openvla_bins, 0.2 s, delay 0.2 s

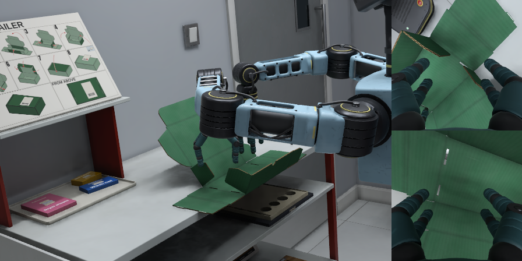R 172 42 1671, 10 96 25, -35 27 -90, 80, tips 19 -49 132, 19 48 132, -19 48 132, -19 -49 131. L 62 78 1514, 10 97 24, -99 10 2, 80, tips 18 48 131, 19 -48 131, -19 -49 131, -19 49 131. Base. Camera 1412, -11 -96 -25

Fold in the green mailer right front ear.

130 124 128 127 119 126 185 128 128 128 128 128 128 128 128 128 128 128 128 129 127 129 127 119 125 184 128 128 128 128 128 128 128 128 128 128 128 128 128 128 128
